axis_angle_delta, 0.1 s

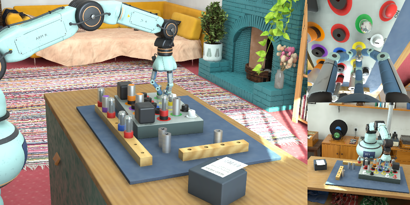R 666 145 109, 0 -2 -100, 90 -43 1, 17, tips 0 -15 146, 14 8 146, -16 10 147. Base. Camera -72 -1504 646, 37 88 -31, 92 -38 1

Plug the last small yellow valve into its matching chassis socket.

position: 0.0 0.0 0.2; gripper: 2.7; thumb: 0.0 -0.8 -0.1; index: 0.6 0.4 -0.1; middle: -0.6 0.4 -0.1
